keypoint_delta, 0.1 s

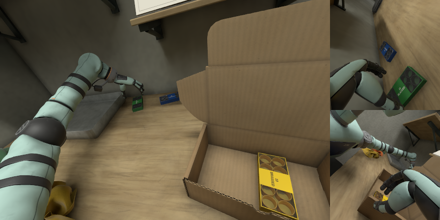R 227 187 16, -32 95 -6, -83 -25 49, 26, tips 12 20 105, 18 59 105, 3 59 105. L -213 262 555, -5 97 25, -98 -1 -18, 71, tips 12 3 105, 18 -81 105, 3 -81 105. Base. Head 31 12. Camera 1127, -13 56 82, 97 22 0

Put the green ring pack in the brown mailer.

R500500500504501498496499502t500500500i500500500m500501500 L498519507506500501494500499t500498500i500502500m500504500 B500500500 E500500
